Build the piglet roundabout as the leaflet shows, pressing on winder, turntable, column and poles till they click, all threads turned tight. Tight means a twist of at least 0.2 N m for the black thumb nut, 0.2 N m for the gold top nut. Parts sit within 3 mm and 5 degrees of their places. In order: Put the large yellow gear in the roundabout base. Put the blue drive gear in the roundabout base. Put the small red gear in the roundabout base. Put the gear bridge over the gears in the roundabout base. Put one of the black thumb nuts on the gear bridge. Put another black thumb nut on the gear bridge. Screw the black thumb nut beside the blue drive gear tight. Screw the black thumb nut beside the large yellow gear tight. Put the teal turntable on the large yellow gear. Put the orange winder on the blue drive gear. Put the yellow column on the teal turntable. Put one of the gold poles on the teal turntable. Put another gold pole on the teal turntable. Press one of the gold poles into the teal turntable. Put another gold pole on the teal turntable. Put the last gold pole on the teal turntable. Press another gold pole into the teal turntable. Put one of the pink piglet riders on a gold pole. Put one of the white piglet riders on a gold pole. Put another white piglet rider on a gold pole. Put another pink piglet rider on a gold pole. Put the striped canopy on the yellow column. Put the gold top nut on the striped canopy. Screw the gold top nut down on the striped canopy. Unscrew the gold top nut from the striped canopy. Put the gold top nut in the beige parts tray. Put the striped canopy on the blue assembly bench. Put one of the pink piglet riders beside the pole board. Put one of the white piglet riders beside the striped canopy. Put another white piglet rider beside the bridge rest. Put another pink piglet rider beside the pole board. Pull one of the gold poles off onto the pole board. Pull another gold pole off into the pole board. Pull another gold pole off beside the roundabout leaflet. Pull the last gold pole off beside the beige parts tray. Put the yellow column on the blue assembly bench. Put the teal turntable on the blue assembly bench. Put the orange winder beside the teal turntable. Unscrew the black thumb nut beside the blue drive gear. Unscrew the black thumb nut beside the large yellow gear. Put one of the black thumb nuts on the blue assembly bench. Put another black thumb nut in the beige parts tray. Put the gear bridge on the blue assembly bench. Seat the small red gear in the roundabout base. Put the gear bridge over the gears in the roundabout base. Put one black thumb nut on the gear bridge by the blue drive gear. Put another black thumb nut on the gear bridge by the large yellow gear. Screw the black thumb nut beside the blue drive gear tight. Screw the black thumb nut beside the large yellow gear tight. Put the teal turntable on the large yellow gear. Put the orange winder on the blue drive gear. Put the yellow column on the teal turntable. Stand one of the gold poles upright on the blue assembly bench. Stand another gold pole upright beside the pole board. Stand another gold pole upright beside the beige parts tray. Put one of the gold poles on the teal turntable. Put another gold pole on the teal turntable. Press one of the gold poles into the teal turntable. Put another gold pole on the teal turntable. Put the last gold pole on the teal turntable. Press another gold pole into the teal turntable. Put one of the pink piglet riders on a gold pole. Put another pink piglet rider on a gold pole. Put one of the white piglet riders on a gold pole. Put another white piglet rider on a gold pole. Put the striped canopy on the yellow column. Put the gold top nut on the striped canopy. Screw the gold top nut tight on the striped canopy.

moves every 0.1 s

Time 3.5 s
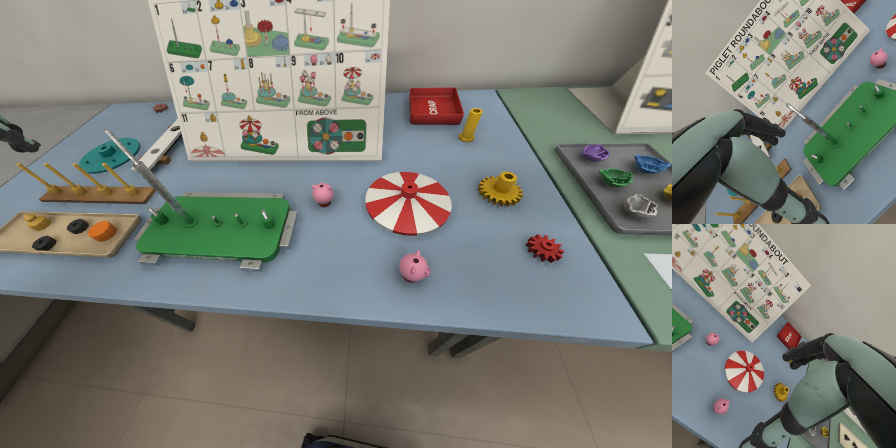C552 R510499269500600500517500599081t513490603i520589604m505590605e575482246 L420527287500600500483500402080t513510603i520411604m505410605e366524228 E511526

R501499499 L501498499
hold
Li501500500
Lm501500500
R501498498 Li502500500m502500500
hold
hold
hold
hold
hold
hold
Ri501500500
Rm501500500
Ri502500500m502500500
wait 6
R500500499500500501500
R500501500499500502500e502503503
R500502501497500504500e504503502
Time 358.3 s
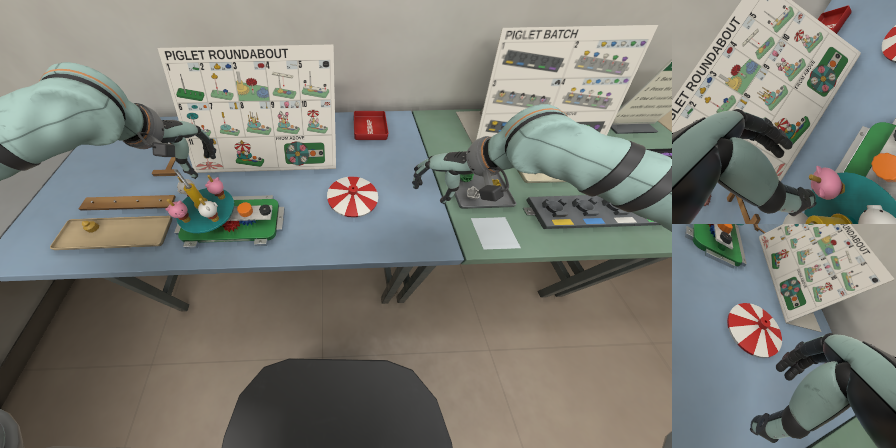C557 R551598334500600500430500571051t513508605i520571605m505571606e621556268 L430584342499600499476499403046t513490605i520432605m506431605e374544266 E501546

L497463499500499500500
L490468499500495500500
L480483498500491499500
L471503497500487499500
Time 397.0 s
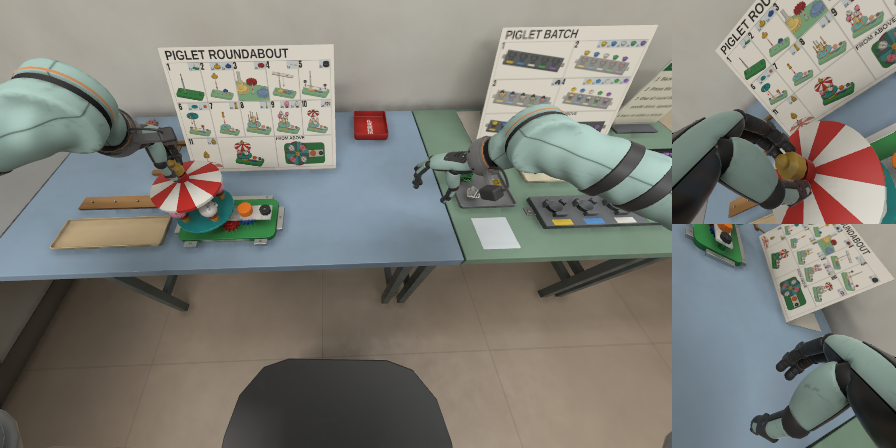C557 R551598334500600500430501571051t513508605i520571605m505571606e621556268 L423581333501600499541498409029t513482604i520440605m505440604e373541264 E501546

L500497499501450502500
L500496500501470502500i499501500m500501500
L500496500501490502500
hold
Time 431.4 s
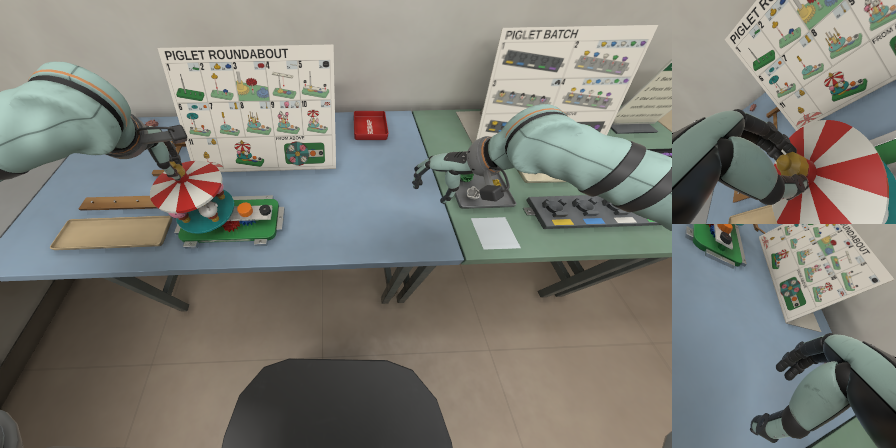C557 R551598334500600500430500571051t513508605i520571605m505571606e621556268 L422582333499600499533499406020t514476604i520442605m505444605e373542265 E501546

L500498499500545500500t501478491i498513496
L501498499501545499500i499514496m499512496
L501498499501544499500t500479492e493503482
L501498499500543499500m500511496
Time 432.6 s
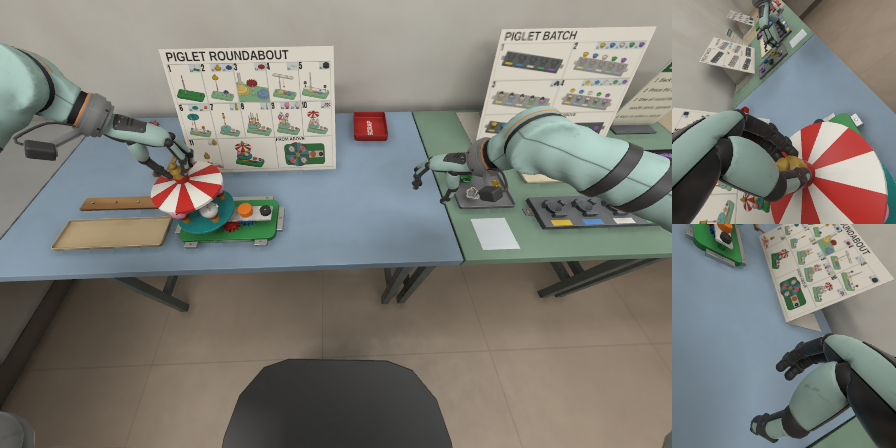C557 R551599334500600500430500571051t513508605i520571605m505571606e621556268 L422583334501600500405501470015t520473604i520447605m505445605e373553263 E501546

L500498499t489480492m500512495
hold
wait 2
Lt495486495i499504499m500510497
Lt497495499i500501500m500503499
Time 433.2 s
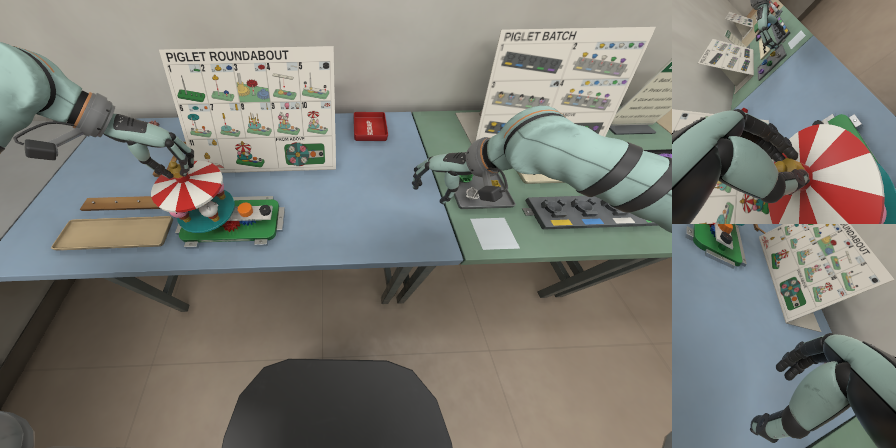C557 R551599334500600500430500571051t513508605i520571605m505571606e621556268 L422582334501600500404501470014t517473604i520449604m505444605e373553263 E501546

Lt500501500i500499500m500499500
Li500499500m500499500
Lt499501500i500498500m500498500
Lt498502500i500498500m500498500
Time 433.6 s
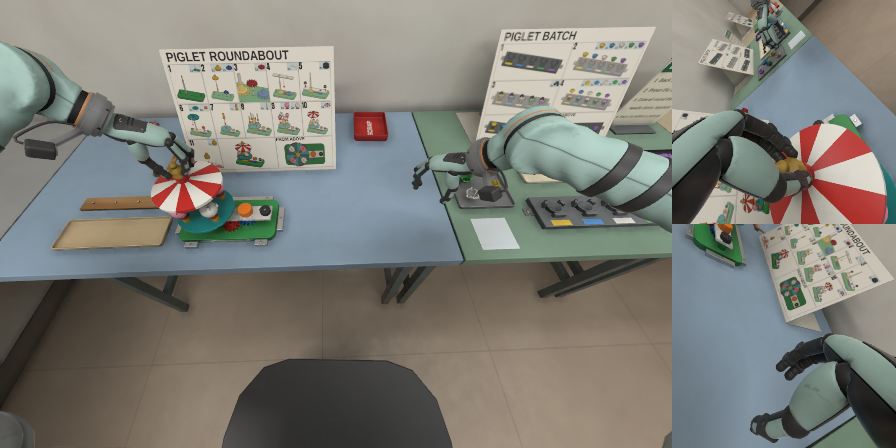C557 R551599334500600500430500571051t513508605i520571605m505571606e621556268 L422582334501600500404501471018t519476604i520446604m505443605e373553263 E501546

Lt497506500i500494500m500495500
Lt495507500i500493501m500496500
Lt494507500
Lt496503500m501500500
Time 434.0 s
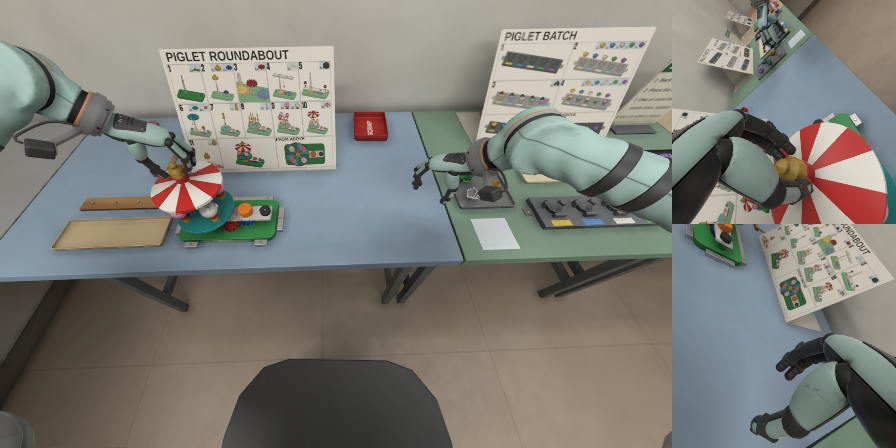C557 R551599334500600500430500571051t513508605i520571605m505571606e621556268 L422582334500600500404500470031t515482604i520440605m505438605e373553263 E501546

Lm501500500
hold
L500496499
L500484499
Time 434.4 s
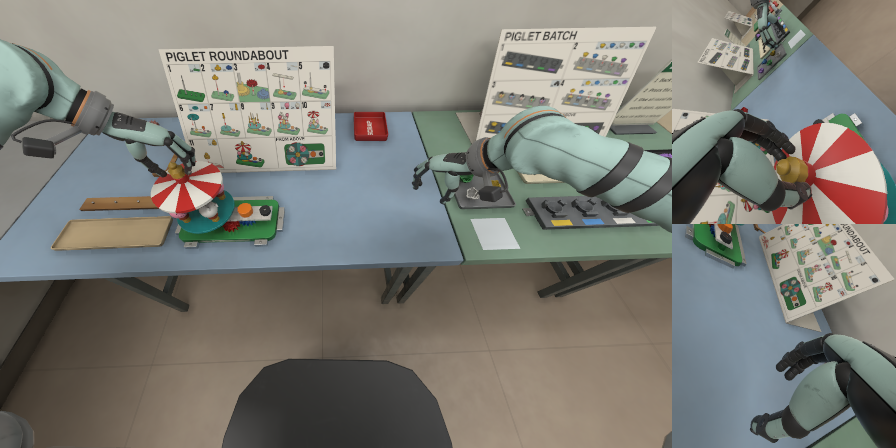C557 R551599334500600500430500571051t513508605i520571605m505571606e621556268 L422581334500600500404500470032t513483604i520439605m506438605e373553263 E501546

L503471498500499500500
L514467494500496500500
L527469490500493500500
L538474486500489500500
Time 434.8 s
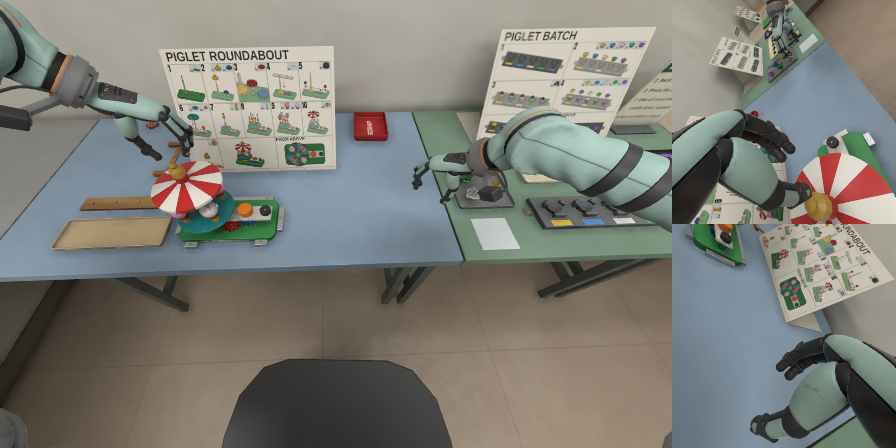C557 R551599334500600500430500571051t513508605i520571605m505571606e621556268 L430568331499600500407499463032t513483604i520439605m506438605e373546264 E501546

L546479484500487499500
L549481483500487499500
L549481483500487499500
L548480484501486499500
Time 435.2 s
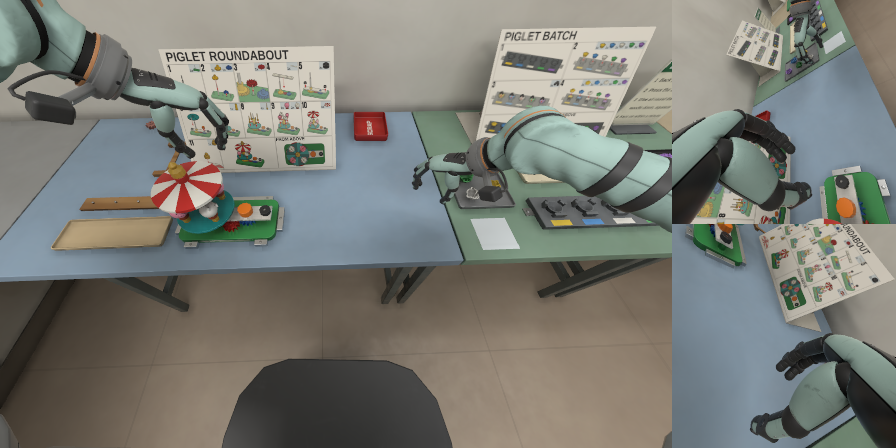C557 R551599334500600500430501571051t513508605i520571605m505571606e621556268 L451560324499600500417499445032t513483604i520439605m506438605e376541269 E501546

L548481484500486499500
L546482484500487499500
L540483486501489499500
L523489491500494499500
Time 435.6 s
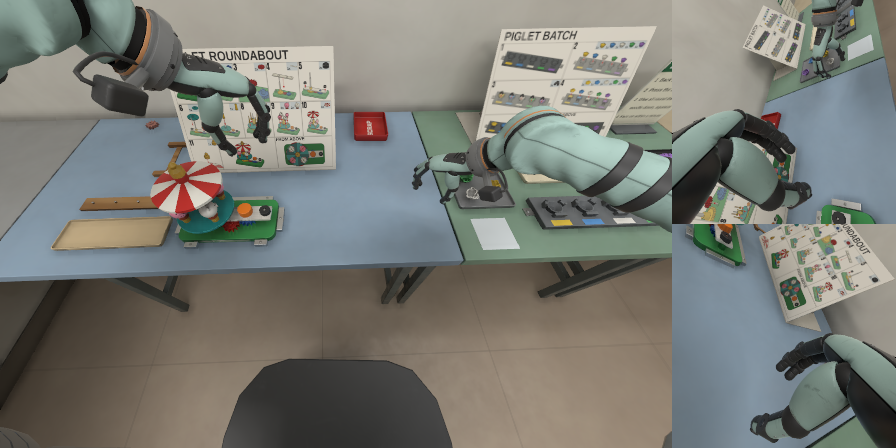C557 R550599334500600500430500571051t513508605i520571605m505571606e621556268 L469553318499600501428500431032t513483604i520439605m506438605e385533280 E501546

L507496496
hold
hold
hold
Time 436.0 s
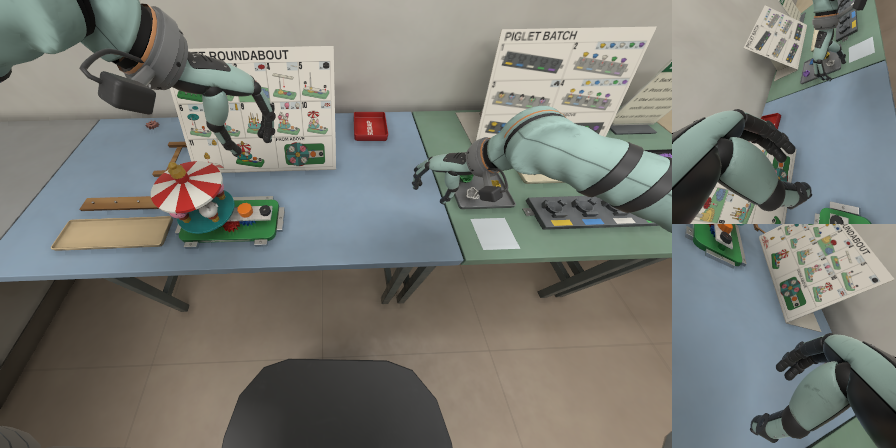C557 R551599334500600500430500571051t513508605i520571605m505571606e621556268 L470553318500600500428500430032t513483604i520439605m506438605e386532281 E501546

hold
B499503500
B497513500
B495527500
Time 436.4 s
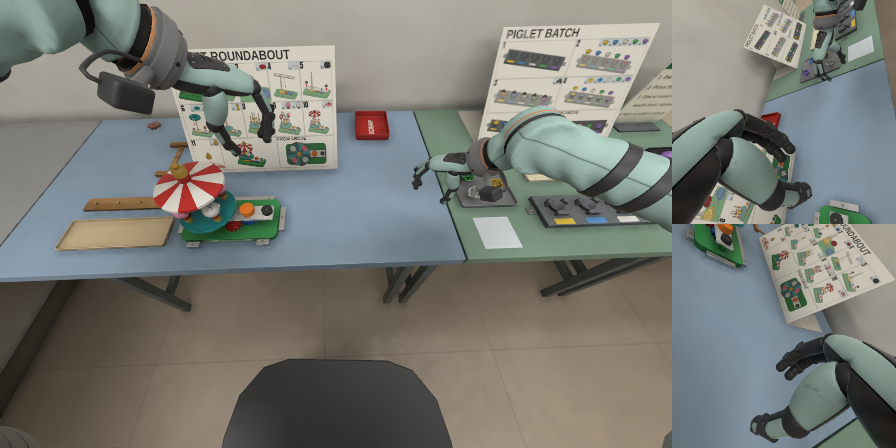C557 R550599334499600499430500571051t513508605i520571605m505571606e620556268 L470553318499600500428499430032t513483604i520439605m506438605e385532281 E501546

B492540500
B490550500
B489556500
B489557500
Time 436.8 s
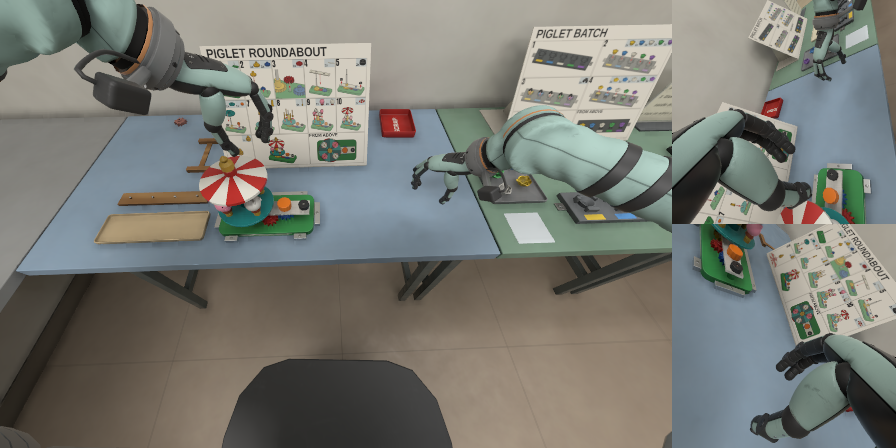C557 R550598334500600500430501571051t513508605i520571605m505571606e625556269 L470553318500600500428500430032t513483604i520439605m506438605e389533281 E501546

B489555500
B491548500
B493538500
B495526500
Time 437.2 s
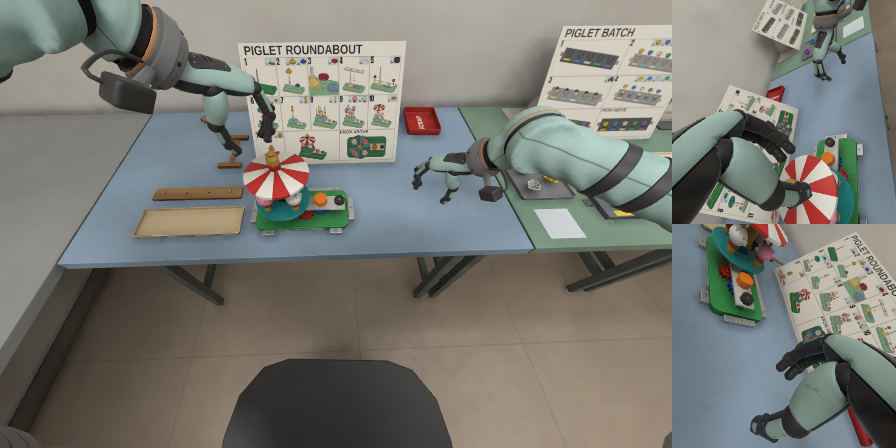C557 R551599334501600500430501571051t513508605i520571605m505571606e624556269 L471553318501600500428500430032t513483604i520439605m506438605e389533281 E501546

B497512500
hold
hold
hold
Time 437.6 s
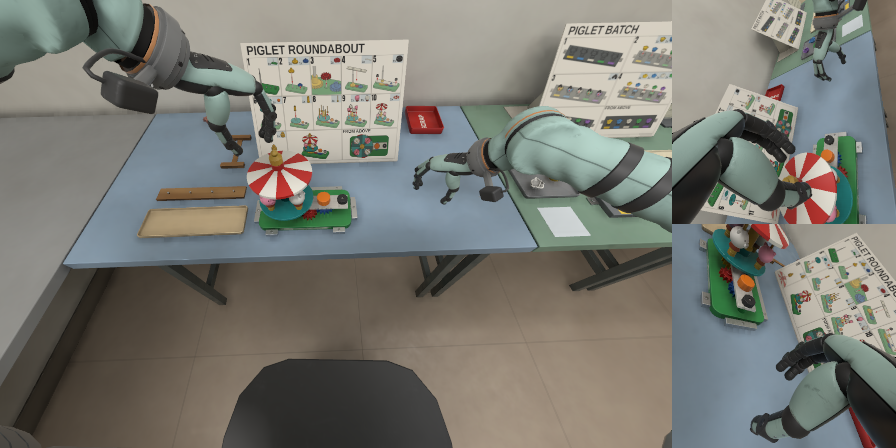C557 R550599334500600500430500572051t513508605i520571605m505571606e620556268 L470553318500600500428500430032t513483604i520439605m506438605e386532281 E501546

hold
hold
hold
hold
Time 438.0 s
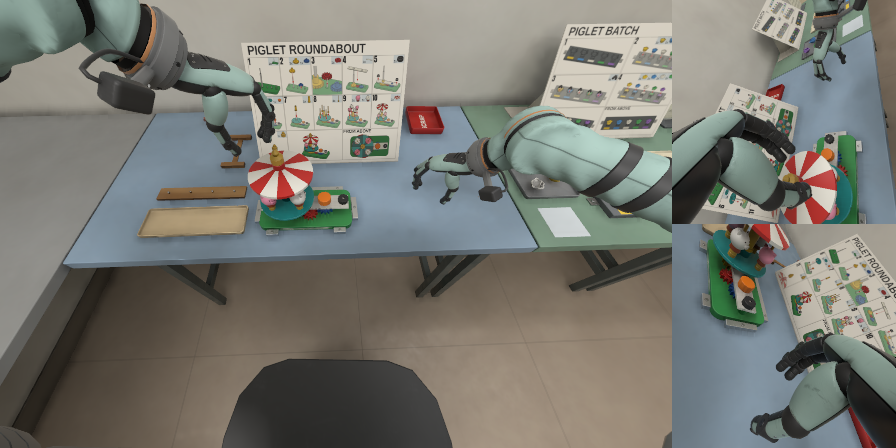C557 R551599334500600500430500571051t513508605i520571605m505571606e622556268 L470553318500600500428500430032t513483604i520439605m506438605e386533281 E501546

hold
L500503506500507500500t500501500i500498500m500499500
L499507512500513500500
L499510515500516500500i500499500
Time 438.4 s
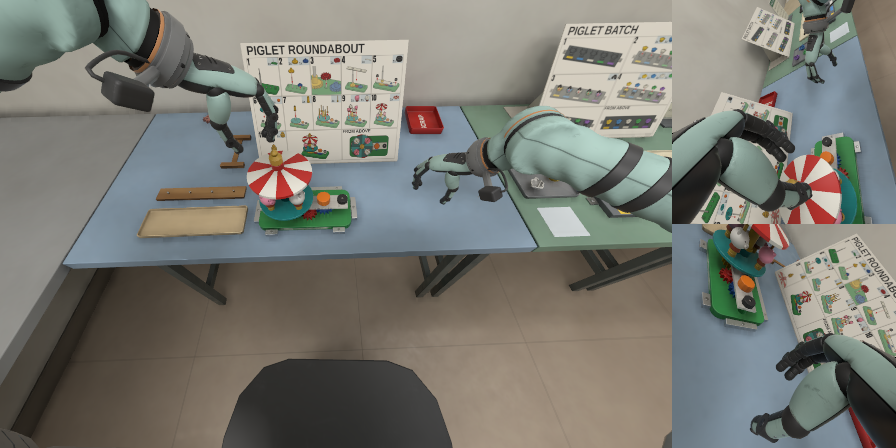C557 R551599334500600500430500571051t513508605i520571605m505571606e621556268 L470556322500600499420500440034t513484604i520437606m506438605e387536282 E501546

L499510517501517500500
L499510517501517500500
L500509516500517500500
L500509516500517500500
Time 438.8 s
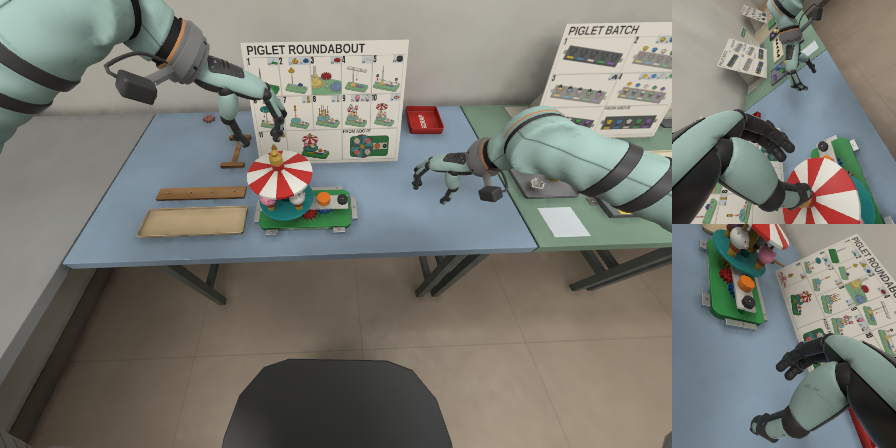C557 R551599334500600500430500571051t513508605i520571605m505571606e621556268 L470560330500600499407500464034t513484604i520437606m506437605e390543286 E501546

L499510516501518500500
L499510516501518500500
L499510516500517500500
L500510516500517500500
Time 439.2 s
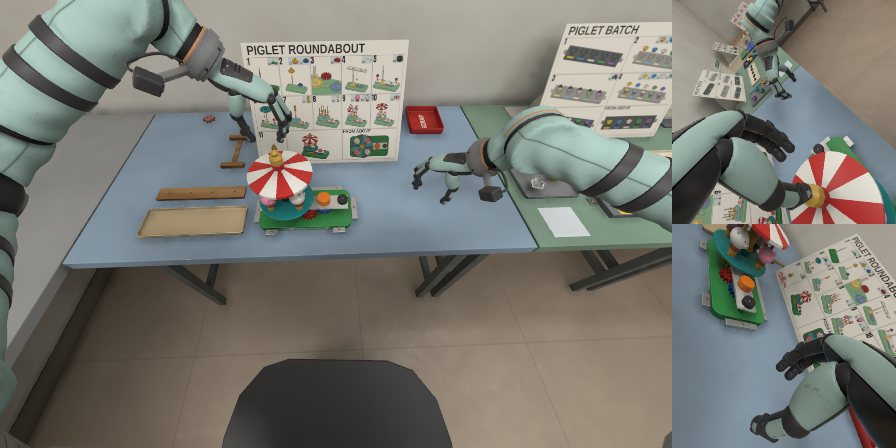C557 R551599334500600500430500571051t513508605i520571605m505571606e621556268 L470566337501600499400500490034t513484604i520437606m506437605e396549291 E501546

L500510516501516500500
L499511512501513501500
L499512508501509501500
L499507503
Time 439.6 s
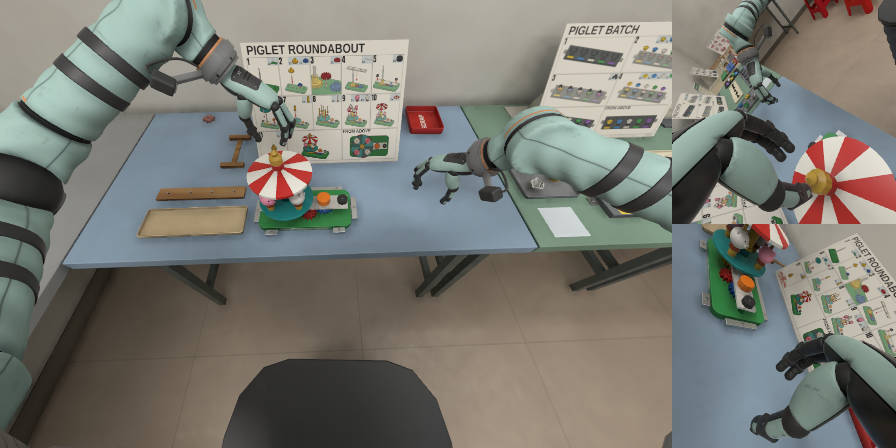C557 R551599334500600500430500571051t513508605i520571605m505571606e621556268 L470571342500600500400500508034t513484604i520437606m506437605e403552295 E501546

hold
hold
L500499499
L500500499
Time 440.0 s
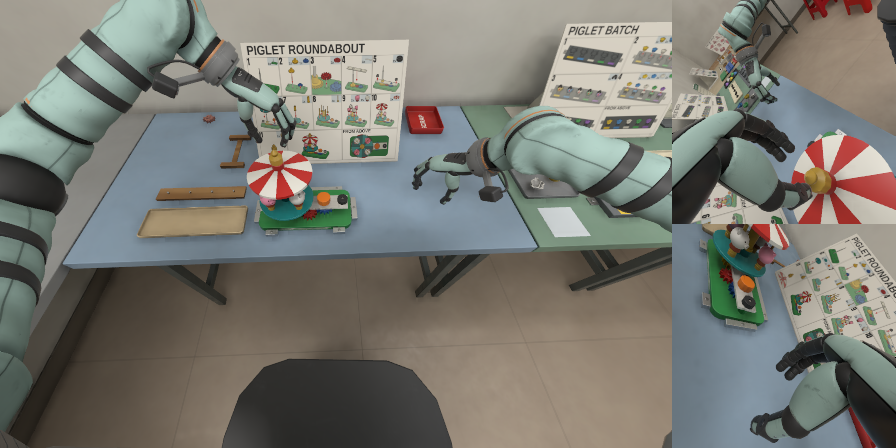C557 R551599334500600500430500571051t513508605i520571605m505571606e621556268 L470571343500600500400500508034t513484604i520437606m506437605e403552295 E501546

L500507500
L499514500
L499518499
L500518499
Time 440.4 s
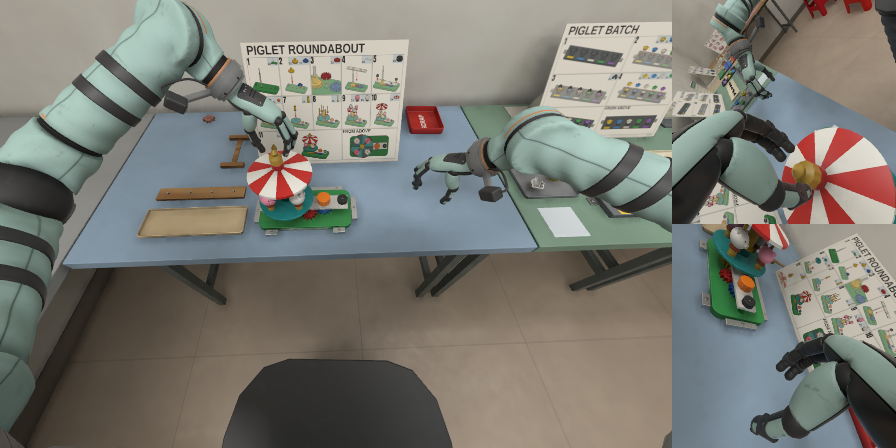C557 R551599334500600500430500571051t513508605i520571605m505571606e621556268 L470578343500600500400500508034t513484604i520437606m506437605e402556294 E501546

L500515499
L500510499
L500504498
hold
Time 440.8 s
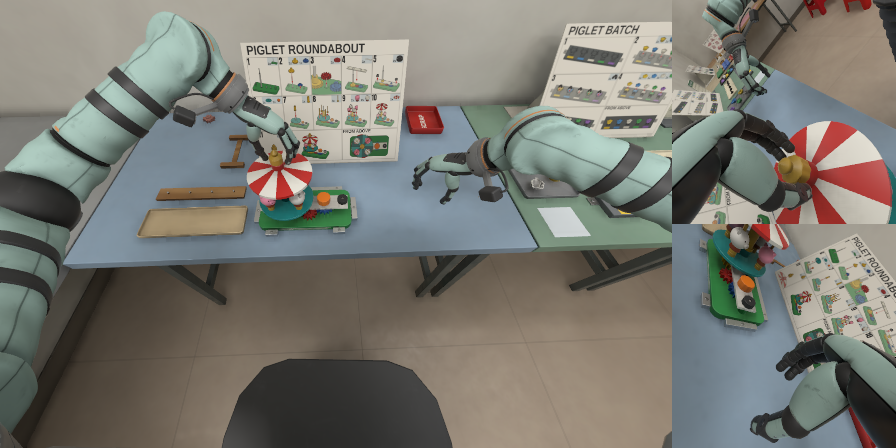C557 R551599334500600500430500571051t513508605i520571605m505571606e621556268 L470582343500600500400500508034t513484604i520437606m506437605e402559294 E501546

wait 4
L499499499
hold
L499498499
hold
hold
Lt500497500i500503500m500503500
Lt500495500i500506500m500505500
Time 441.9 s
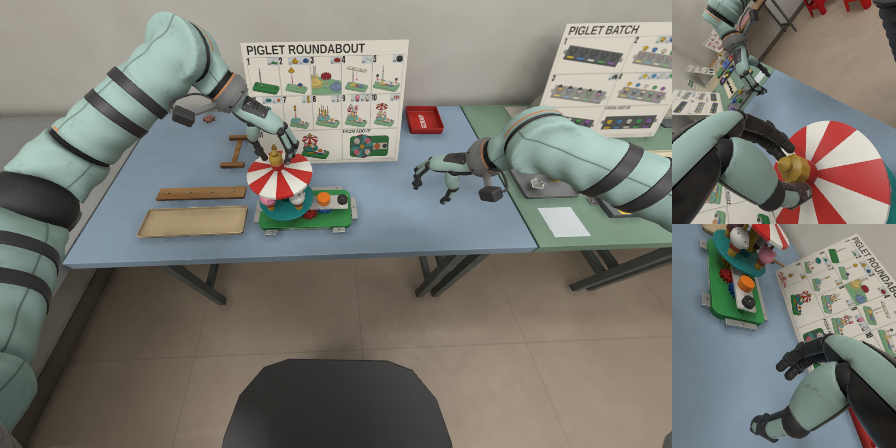C557 R551599334500600500430500571051t513508605i520571605m505571606e621556268 L469582343500600500400500508031t513483604i520439606m506439605e402559294 E501546

Lm500505500
Lt500496500i500506500m500505500
Lt500496500i500506500m500505500
Lt500501500i500506500m500505500
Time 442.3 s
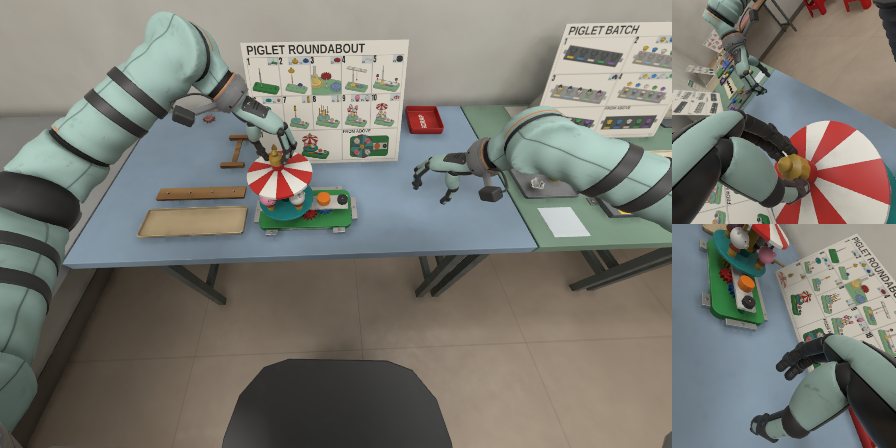C557 R551599334500600500430500571051t513508605i520571605m505571606e621556268 L470582343500600500400500508022t513479605i520445606m506445606e402559294 E501546

Li500501500m500506500
L500499499500498500500t500494499i499504499m500502499
L499499499500486500500t501483496i499509497m499506497
L499499498500472500500t503474492i498513496m499509495
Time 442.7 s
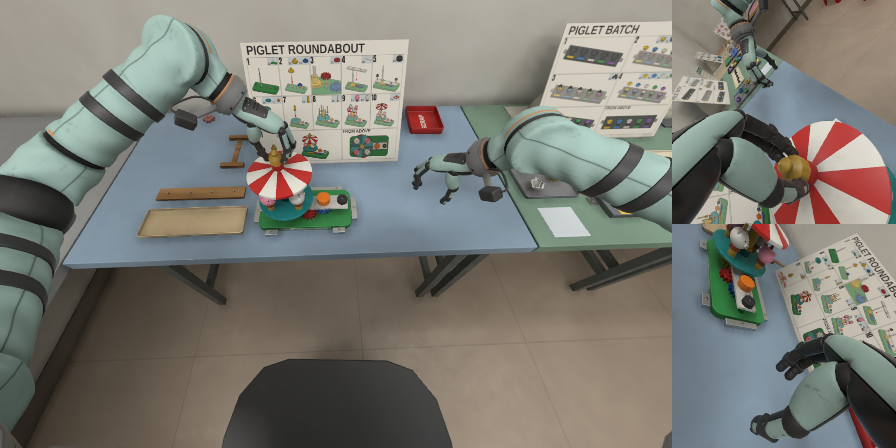C557 R550599334500600500430500571051t513508605i520571605m505571606e621556268 L470583343500600500400500493019t511479604i520447606m505447605e401559292 E501546

L499498498500467499500t503480494i498510497m499507497
L499498499500466499500t506479493i498511496m500509496
L500498499500466500500t509477492i498512496m500512495e490497493
L500498499500465500500t511475491i497514495m500512495
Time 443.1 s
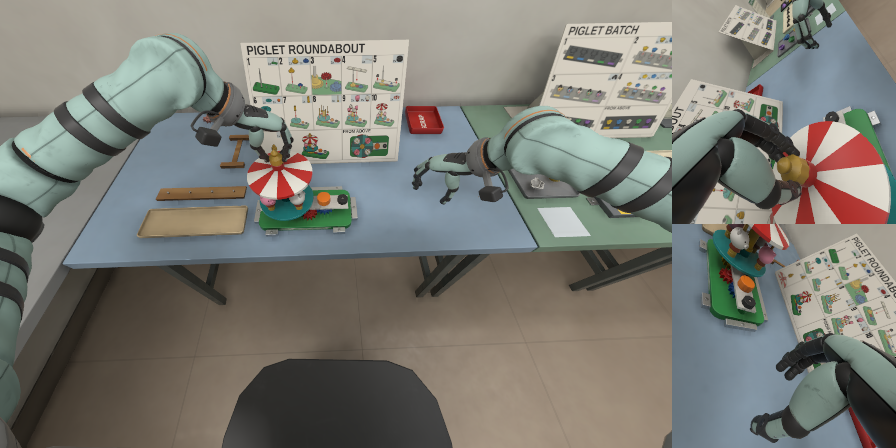C557 R551599334500600500430500571051t513508605i520571605m505571606e621556268 L470583343500600499417500444017t506477603i522448605m506446605e394558288 E501546

L500498499500461500500t513474490m499513494
L499498499501457500500t514473490
L500498499501455500500t514476492i497512496m499512495
L500498499500455500500t512480493i497511496m499511495
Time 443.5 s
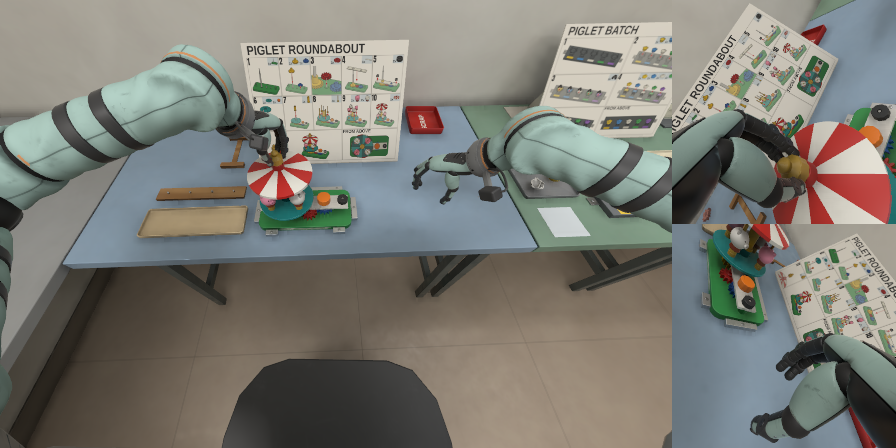C557 R551599334500600500430500571051t513508605i520571605m505571606e621556268 L469583343500600500468500405018t511478604i521447606m505447605e394551289 E501546

L501498499500455499500t510477492i497513495
L502498498500455500500t508474490i496515494m500511495
L502498498500455500500t506472489
L502498499500458500500t505473489
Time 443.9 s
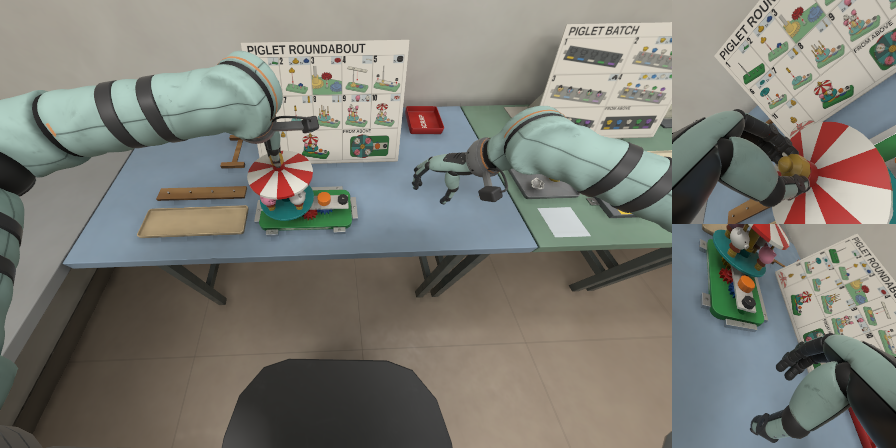C557 R551599334500600500430501571051t513508605i520571605m505571606e621556268 L469583343501600501535500406018t514478604i520447606m505448605e404542296 E501546

L502498499500474501500m500511495
hold
hold
hold
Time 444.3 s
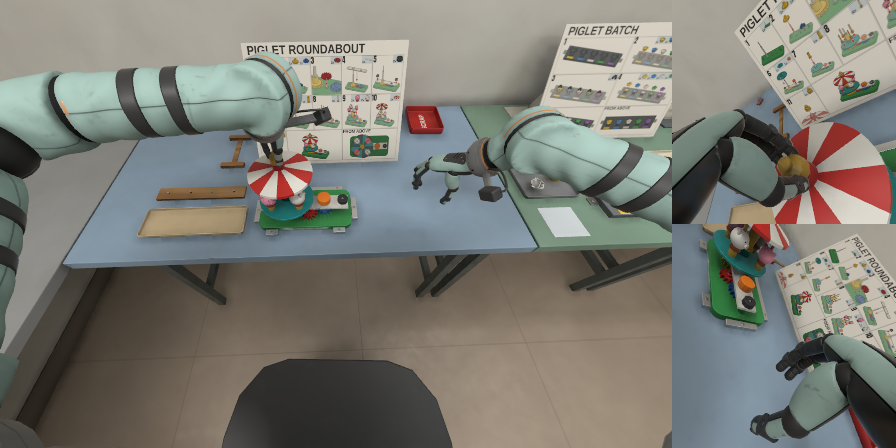C557 R551599334500600500430500571051t513508605i520571605m505571606e621556268 L469583343500600501548501412018t514478604i520447606m504447605e409537298 E501546

L502498500499503500500t502486496i499508497m500506497
L502498500499509500500t499500500i500501500m500500501
L502499499499527499500t500501500i500499500m500499500e482526492
L502499499499544499500t501501500i500498500m500498500
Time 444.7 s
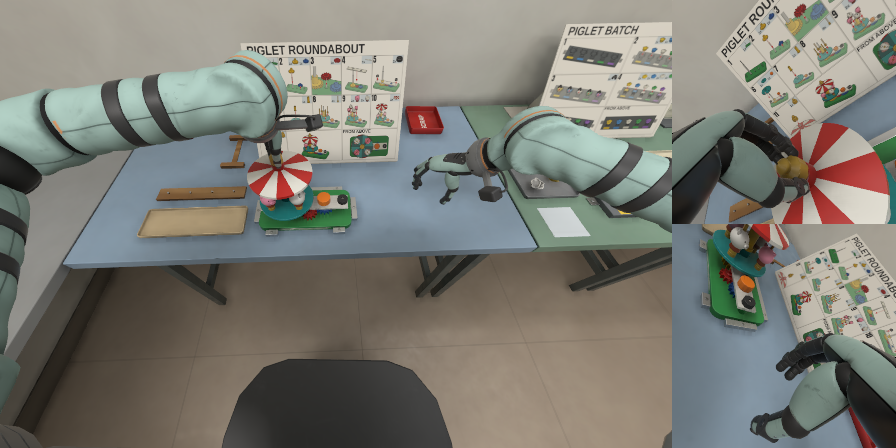C557 R551599334500600500430500571051t513508605i520571605m505571606e621556268 L470583343500600500522500402021t513479604i520445606m504445606e405542297 E501546

L500499498500552500500t501502500i500498500m500499499
L499499498500554500500t501502500i500497500m500498499
L499499498500554500500t500505500i500494500m501494500
L499499499500554499500t499503500m501494500
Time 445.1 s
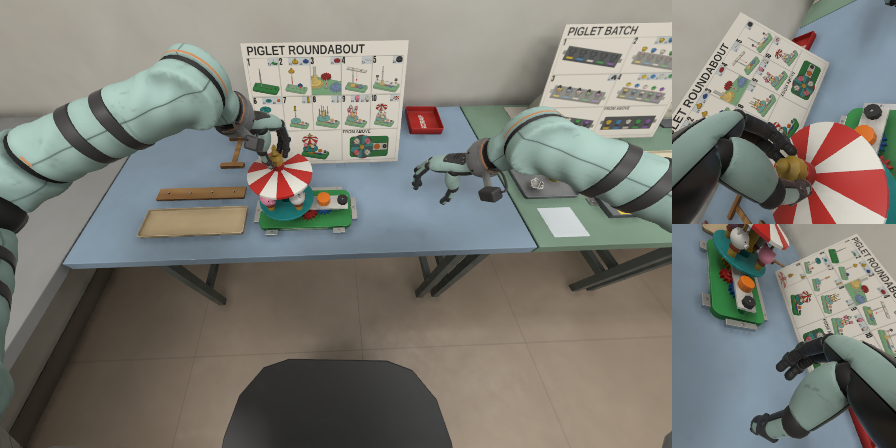C557 R551599334500600500430500571051t513508605i520571605m505571606e621556268 L470583343499600500445499417029t514483604i520441606m504441605e394553289 E501546

L499499500499554499500t499501500m501496500e500519497
L500499500499554499500m501499500
L500499499500553499500
L500498499500553499500
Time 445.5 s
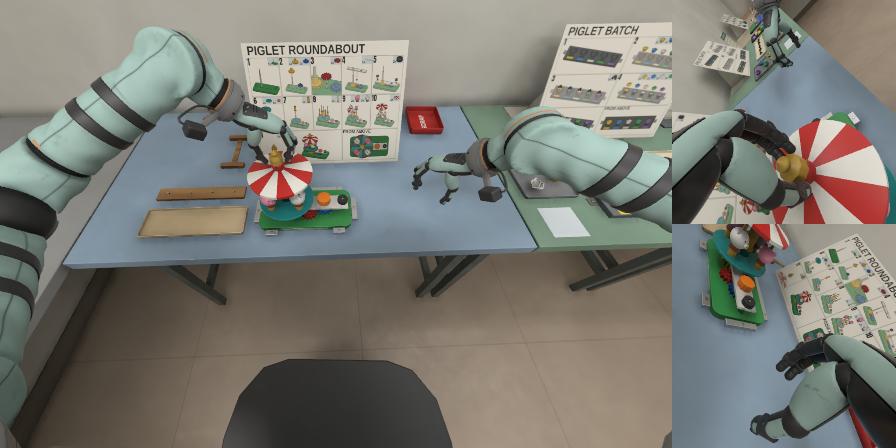C557 R551599334500600500430500571051t513508605i520571605m505571606e621556268 L469583343499600500401499483031t513483604i520439606m505439605e397559290 E501546

L501497499499553499500
L501498499499549499500
L501498499500531500500
hold
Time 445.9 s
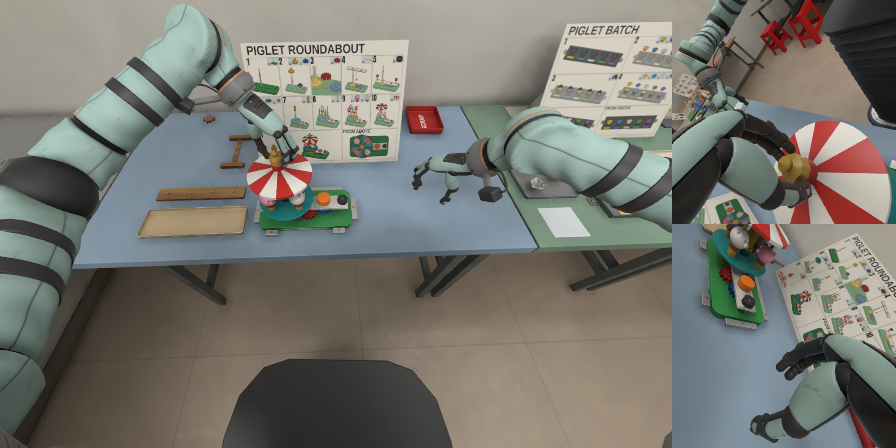C557 R550599334500600500430500571051t513508605i520571605m505571606e621556268 L470583343500600500408500540031t513483604i520439606m505439605e408557297 E501546

L499498498500502500500
L498498498500500500500
Lt500497500i500504500m500503500
Lt500495500i500506500m500505500
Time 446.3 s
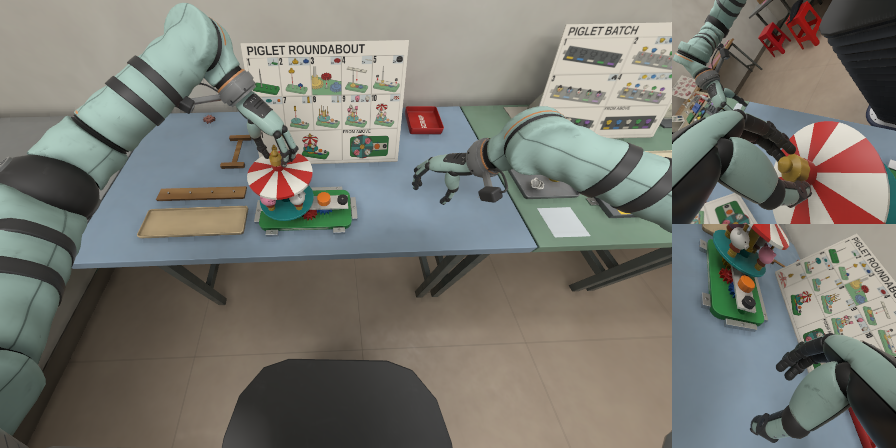C557 R551599334500600500430500571051t513508605i520571605m505571606e621556268 L470582343500600500408500540029t513482604i520440606m505440605e409557298 E501546

L500499498t500495500i500507500m500505500
Lt500495500m500505500
L499498498500496500500t500498499i500502499m500501499
L499499498500477501500t501493499i499503499m500502499
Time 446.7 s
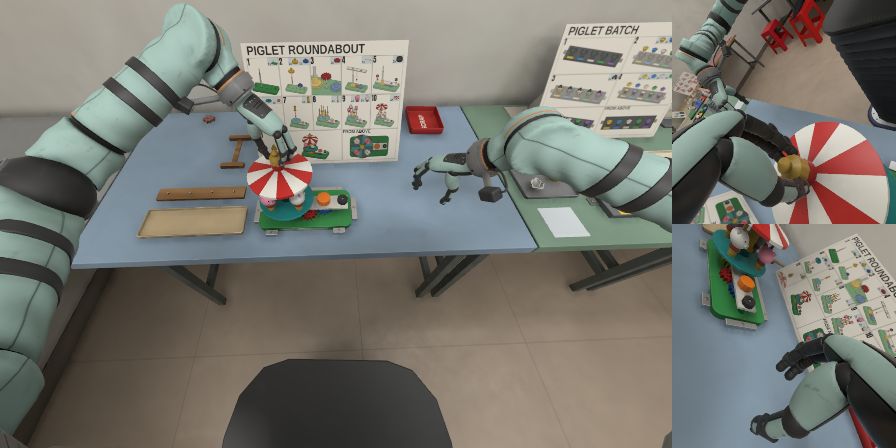C557 R550599334500600500430500571051t513508605i520571605m505571606e621556268 L469583343500600500406500533022t512480605i520445606m505444605e408557297 E501546

L500499499500457501500t501489497i499505498m500503498e474510484
L499498499501448500500t502487496i499506498m500505498
L499498499501446499500
L500498499501446499500t502487497i499507498m500507498
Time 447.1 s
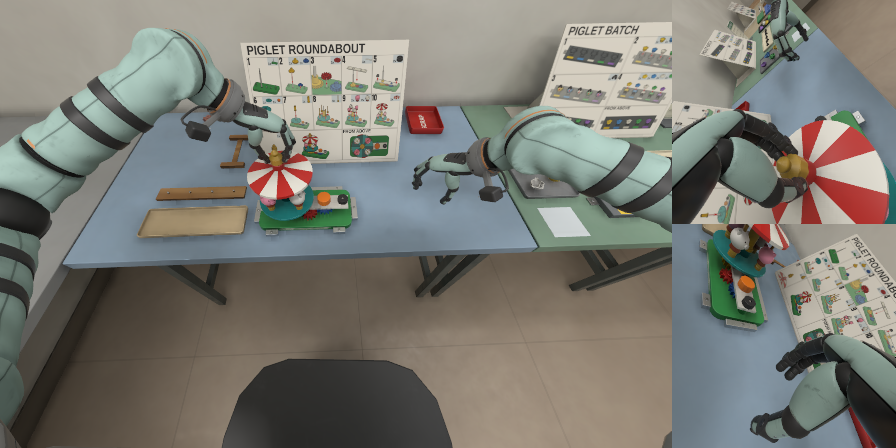C557 R551599334500600500430500571051t513508605i520571605m505571606e621556268 L469583343499600499410499457020t512477604i520445605m506444605e396558290 E501546

L500498498500446499500e488488493
L500498498500446499500
L500498499501445500500
L500498499501445500500
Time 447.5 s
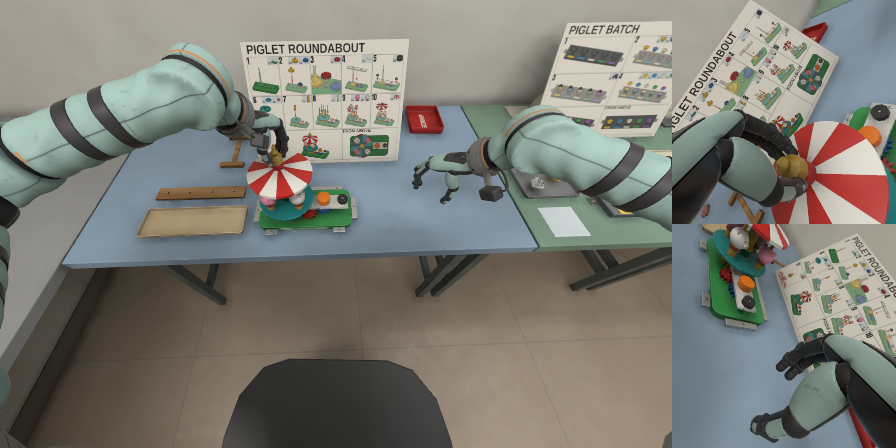C557 R551599334500600500430500571051t513508605i520571605m505571606e621556268 L469582343500600499471499404019t511477604i521446605m506444605e394550289 E501546

L501498499501446500500
L501498499500446501500
L500497499500449501500t504488497
L500497499501468501500
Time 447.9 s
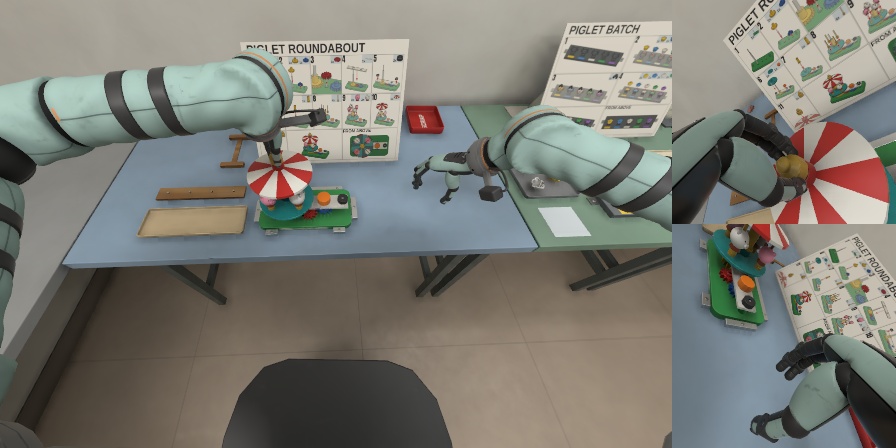C557 R550599334500600500430500571051t513508605i520571605m505571606e621556268 L469582343501600500545499411019t511477604i521446605m506444605e407539297 E501546

hold
hold
hold
Lt504491498i499505499m499505498
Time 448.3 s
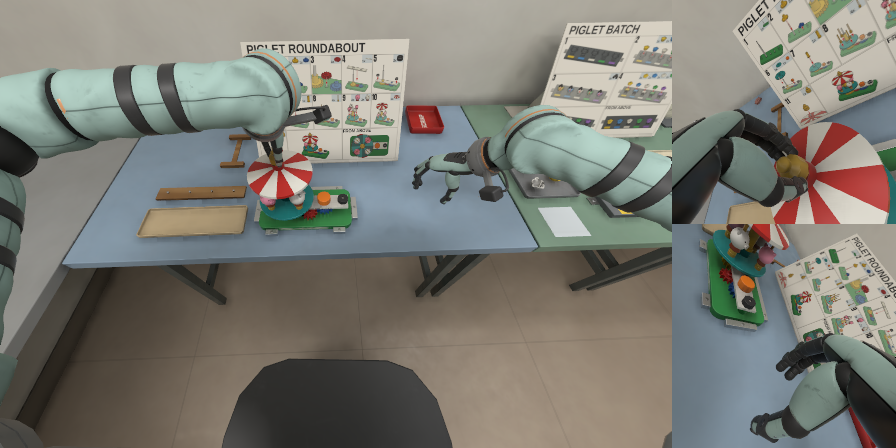C557 R551599334500600500430500571051t513508605i520571605m505571606e621556268 L469582343501600500548500412020t512478604i521446605m506445605e409536298 E501546

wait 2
L501497499t503490497i499506498
Lt503488497m500506498
Lt503487497i498507498m500507498
hold
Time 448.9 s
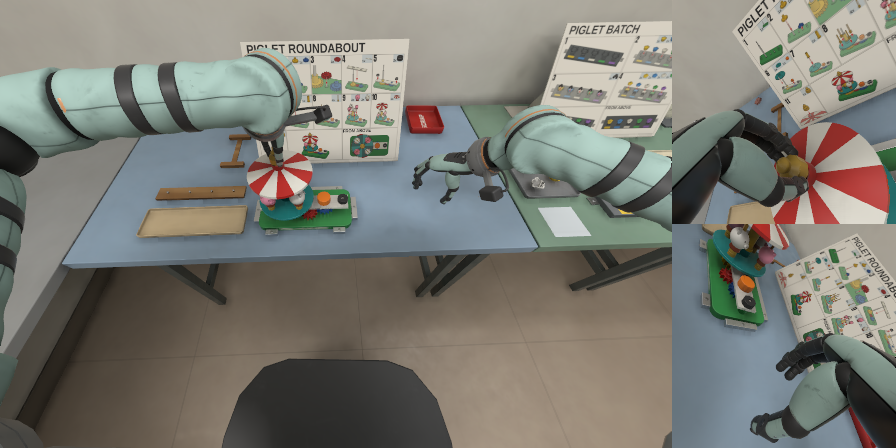C557 R551599334500600500430500571051t513508605i520571605m505571606e621556268 L470582343500600500548500412019t513477604i520446605m505444605e409536298 E501546

hold
L501498498500502500500t502494498i500504499m500503498
L501498498500508500500t500500499i501500500m500500499
L501498498500526500500t500501500i501499500m500499500
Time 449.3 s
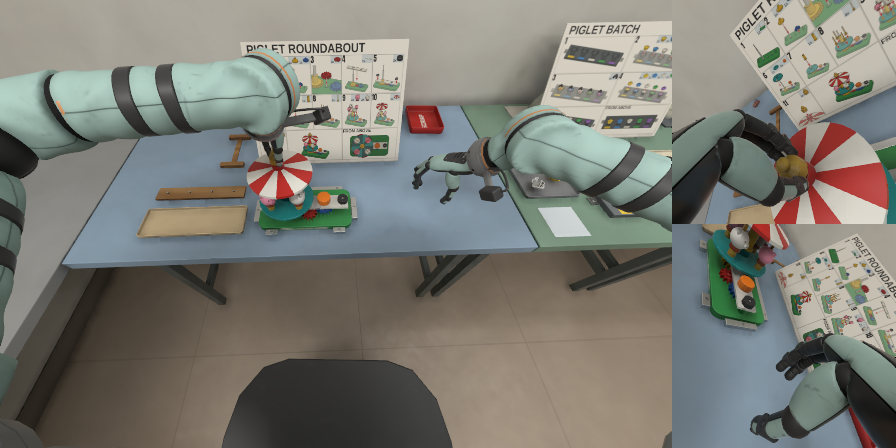C557 R551599334500600500430500571051t513508605i520571605m505571606e621556268 L470582342500600500543500410021t513478604i520445605m505444605e408537298 E501546

L500498498500544500500t500502500i500499500m500499500
L498499498500552500500t500503500i500498500m500499500
L498499499500554500500t500503500i500497500m500498500e474531481
L499499499500553499500t500503500i500497500m500497500
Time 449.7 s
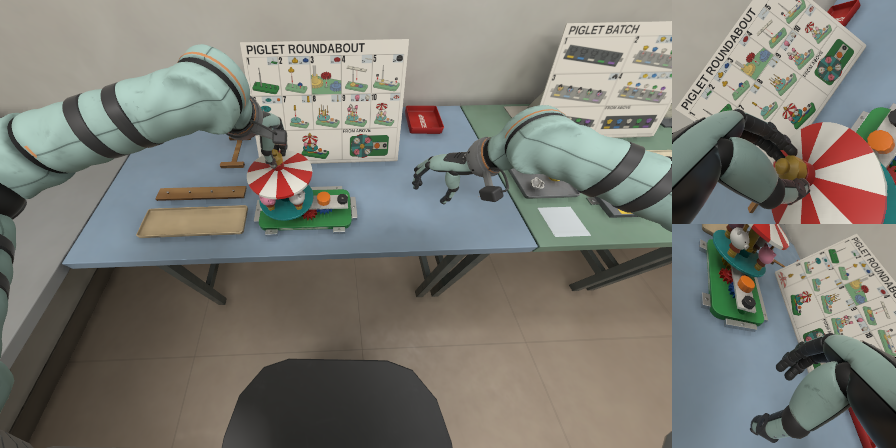C557 R551599334500600500430500571051t513508605i520571605m505571606e621556268 L470582342499600499472499404026t513480604i521443605m505441605e396550291 E501546

L499499500500553499500i500497500m500498500
L499499500500553499500
L500499499500553499500
L500499499500553499500i499499500e519513512
